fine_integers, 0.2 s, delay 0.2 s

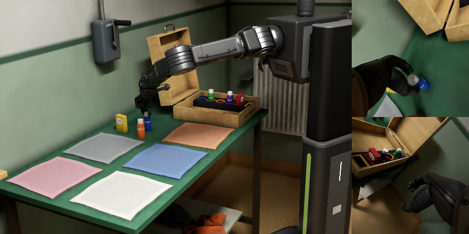R 511 -232 983, 0 0 -100, 71 70 0, 37, tips 13 14 105, 20 64 106, 5 65 106, -9 34 55, -18 33 50. L 496 476 901, 0 0 -100, -100 9 0, 40, tips 13 -13 105, 20 -65 106, 5 -65 105, -8 -34 56, -18 -33 50. Base. Camera -1177 1295 1532, 82 -47 -33, -51 -86 -4
51052,-23187,98274,12117,28957,38,3745,1271,1441,10471,1984,6430,10571,534,6462,10573,-852,3383,5526,-1807,3298,4999,49560,47562,90137,-21138,23229,-92,3981,1268,-1300,10468,1962,-6550,10564,543,-6533,10533,-807,-3364,5558,-1806,-3304,5028,0,0,0

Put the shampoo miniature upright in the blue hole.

51056,-23174,98272,12120,28966,59,3793,1259,1391,10469,1983,6447,10572,531,6425,10568,-855,3385,5519,-1783,3299,5013,49585,47545,90142,-21141,23227,-86,2838,1268,-1797,10468,1962,-5843,10567,543,-6033,10533,-808,-3327,5548,-1789,-3303,5046,-15,15,1
